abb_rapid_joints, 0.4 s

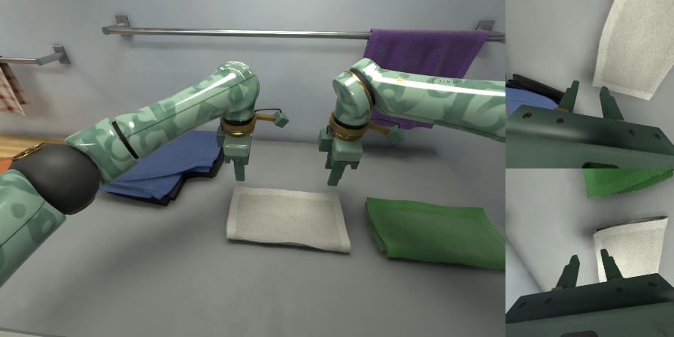R joints 116 22 -104 73 -112 93 113, 650 -135 912, 17 -1 -99, -99 1 -17, 40. L joints 97 11 -71 66 109 -120 1, 652 74 909, 17 1 -98, -98 0 -17, 40. Torso joints 211. Base. Head 5 38. Camera 212 9 1256, 78 7 -62, 9 -100 0
T_ROB_R: MoveAbsJ [115.9,22.0,-104.2,73.1,-112.3,92.9,113.0], vmax, fine, tool0;
T_ROB_R: g_MoveTo 40.5;
T_ROB_L: MoveAbsJ [97.0,11.4,-71.2,66.1,108.6,-119.5,1.4], vmax, fine, tool0;
T_ROB_L: g_MoveTo 39.7;
Set_torso [211.1];
Set_base [0.0,0.0,0.0];
Set_head [5.0,37.9];

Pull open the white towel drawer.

T_ROB_R: MoveAbsJ [115.8,22.1,-104.2,73.1,-112.4,92.8,113.0], vmax, fine, tool0;
T_ROB_L: MoveAbsJ [97.0,11.4,-71.3,66.1,108.5,-119.5,1.4], vmax, fine, tool0;
Set_base [-48.6,-63.8,5.5];
Set_head [5.1,38.0];
